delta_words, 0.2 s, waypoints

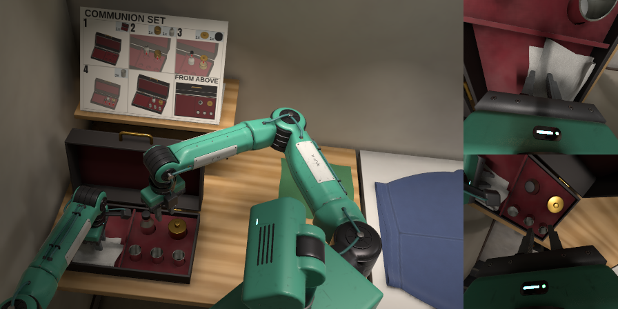R -119 1162 806, -1 100 0, 77 1 64, 30. L -317 1329 808, 0 100 0, -11 0 -99, 24. Base. Camera 1355, 4 75 66, 100 -6 0

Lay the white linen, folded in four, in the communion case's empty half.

R right 0 L left 3 down 2 away 9 B500500500
